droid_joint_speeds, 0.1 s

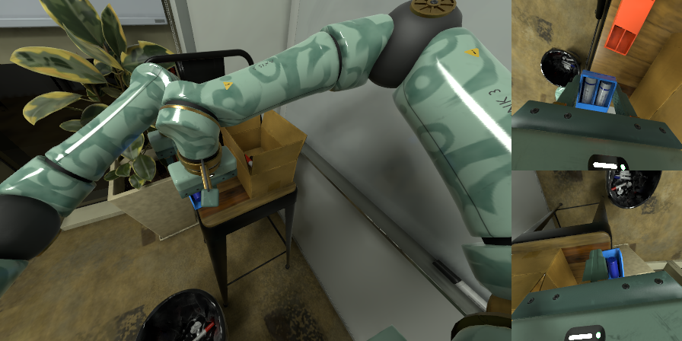R joints 133 16 -108 108 -101 85 -130, 488 -19 892, 13 3 -99, -21 98 0, 0. L joints 97 3 -60 66 121 -143 -56, 619 23 885, 3 1 -100, 21 -98 0, 55. Torso joints 168. Base. Head -21 43. Camera 226 -29 1204, 68 -26 -68, -35 -94 0

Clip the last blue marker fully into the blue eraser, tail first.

[-0.02, -0.01, -0.02, -0.06, 0.00, -0.01, -0.04, 1.00, 0.00, 0.00, 0.00, 0.01, 0.00, 0.00, 0.01, 0.60, 0.000, 0.000, 0.000, 0.00, 0.00, 0.00]
